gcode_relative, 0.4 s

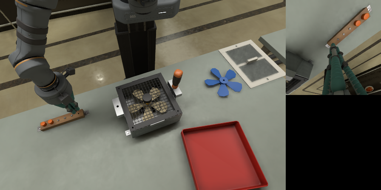R 465 -334 66, 0 0 -100, 19 -98 0, 8. Base. Camera 807 -64 687, -50 4 -86, 15 99 -4

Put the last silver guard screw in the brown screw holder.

G91 G1 X0.0 Y-0.2 Z-6.1 A0.0 B0.0 C0.0 S5.6
